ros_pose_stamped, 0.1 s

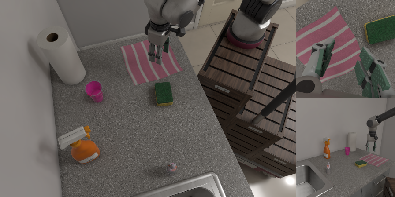R 531 367 135, 0 -2 -100, -4 100 -2, 53. Camera 296 868 802, 24 -40 -88, -88 -48 -1
pose: {position: {x: 0.5315, y: 0.3673, z: 0.1349}, orientation: {x: 0.020, y: -1.000, z: 0.008, w: 0.002}}
gripper: {position: 0.0528}

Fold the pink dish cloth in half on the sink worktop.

pose: {position: {x: 0.5604, y: 0.4077, z: 0.1102}, orientation: {x: 0.024, y: -1.000, z: 0.002, w: 0.002}}
gripper: {position: 0.0409}
